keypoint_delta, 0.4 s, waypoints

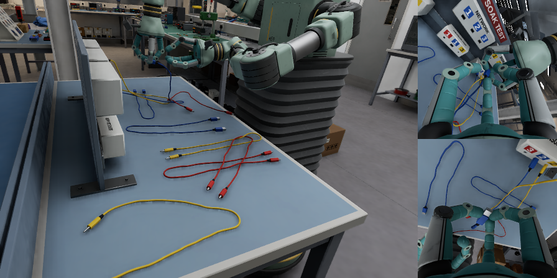R -196 199 939, -10 99 -3, -30 0 95, 9, tips 0 -16 132, 8 7 130, -7 9 130. L -118 167 923, -95 10 -30, -9 -100 -3, 26, tips 0 21 147, 18 -11 147, -19 -11 147. Base. Camera 384, 4 46 89, 100 -8 0

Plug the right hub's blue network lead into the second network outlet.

R500500499497500509502500491t500508495i494494495m503492495 L498500506499495500499504500i500500500m500500500 B500500500
